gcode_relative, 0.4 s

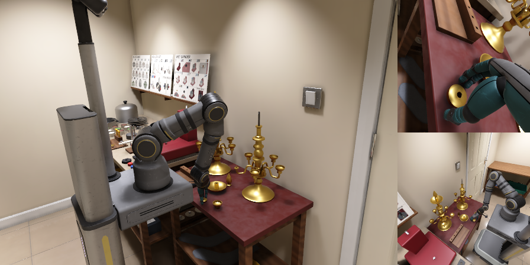R 330 80 13, -1 0 -100, 70 71 0, 49, tips 12 8 104, 20 70 105, 5 70 106. Base. Camera -271 -860 704, 51 80 -31, 83 -55 -6

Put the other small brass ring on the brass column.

G91 G1 X-0.6 Y0.2 Z-1.0 A0.0 B0.0 C0.0 S38.6
M100 (thumb) -0.1 6.5 0.0
M100 (index) 0.0 -5.4 0.0
M100 (middle) 1.0 -5.3 -0.3
